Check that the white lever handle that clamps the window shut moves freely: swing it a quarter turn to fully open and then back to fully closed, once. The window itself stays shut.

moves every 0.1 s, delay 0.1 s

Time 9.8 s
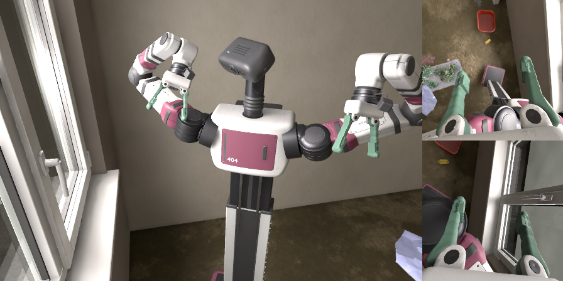C529 R464605474474577441409461490100e434591534 L591606416485590459406474477100e646590451

hold
R500501500 L500501500
R500505500e500505500 L500505500e500505500
R500511500e500511500 L500511500e500510502
R500515500e501516500 L500515500e500516502
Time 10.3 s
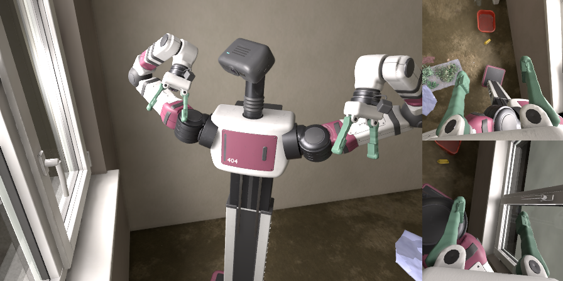C529 R464607474474577441409461490100e433593534 L591608416485590460406474477100e646593451

R500519500e499519499 L500519500e500520498
R500524500e496521497 L500524500e501527488
R500525500e496522496 L500525500e501529485
R500521499e499521499 L500522499e500523494
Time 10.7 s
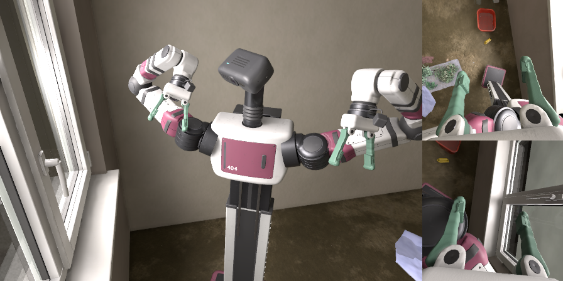C529 R464617474474577441409461490100e432602532 L590618416484590459406474477100e646604447

R500519499e500520500 L501520500e500520500
R500520501e500520500 L501520501e500520501
R500520502e500521500 L500520501e500520500
R500521501e499520499 L500521501e500521498
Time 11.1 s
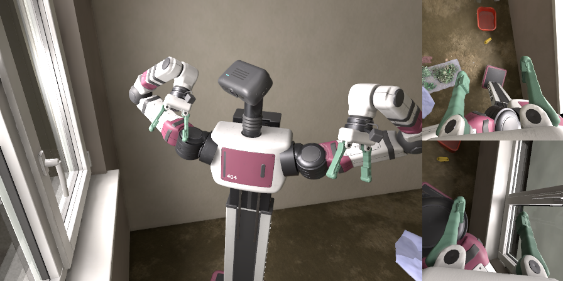C529 R464626474474577441409461490100e432611532 L591627416485590459406474477100e646613447

R500520499e500520500 L500520500e500520501
R500520499e500520500 L500520499e500520501
R500519500e500520500 L500519500e500519502
R500520500e500520500 L500520500e500520499
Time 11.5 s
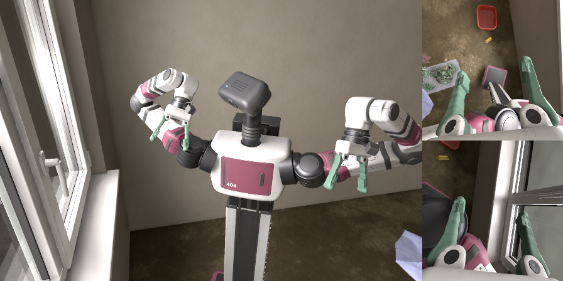C529 R464635474474577441409461490100e432620532 L590636416485590460406474477100e646622447

R500519500e501520501 L500519500e500519502
R500519500e500520500 L500519500e500519502
R500519500e500520500 L500519500e500520499
R500519500e500520500 L500520500e500520499
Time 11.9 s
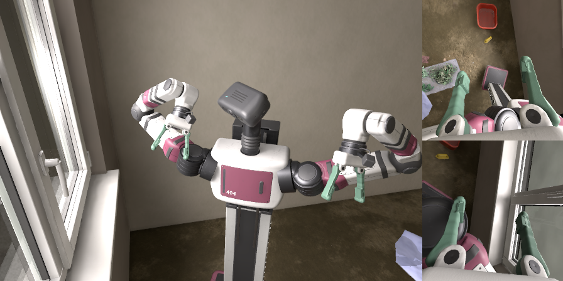C529 R464644474474577441409461490100e432629532 L591645416484590459406474477100e646630447

R500520500e500520500 L500520500e500521499
R500520500e500520500 L500520500e500520500
R500519500e500520500 L500519500e500518503
R500519500e501520500 L501518500e500518503
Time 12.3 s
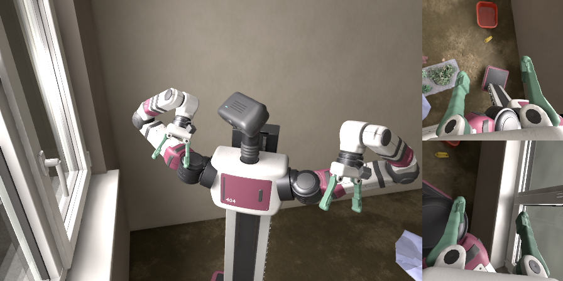C529 R464653474474577441409461490100e432637532 L590654416485590460406474477100e646639447

R500518501e501520501 L500518501e500518505
R500515500e504519504 L500515500e499513513
R500510500e505514504 L500511500e499508514
R500505501e502507502 Le499504506
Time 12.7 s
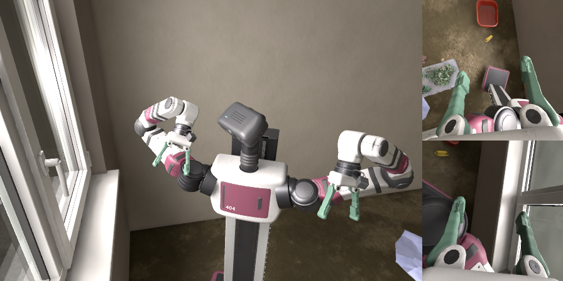C529 R464659474474577442409461490100e434645534 L591660416485590460406474477100e646645451

Re500502500
hold
L500501499
hold
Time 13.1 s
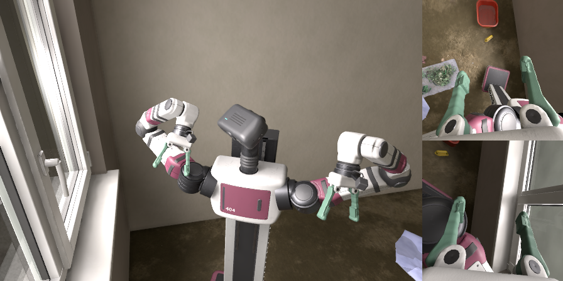C529 R464659474474577442409461490100e434646534 L591660416485590460406474477100e646645452

R500501500500500500460
R496499496499502500500
R489496490498506500500
R481494484497511500500
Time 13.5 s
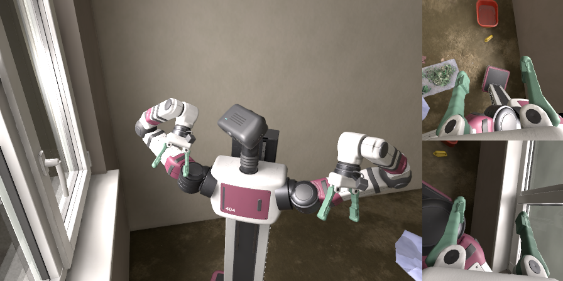C529 R462659472471576442408461494094e433645533 L591661416484590459406474477100e646645451

R473492479495515501500
R469490476493517501500
R468490476493517501500
R467490476493517501500
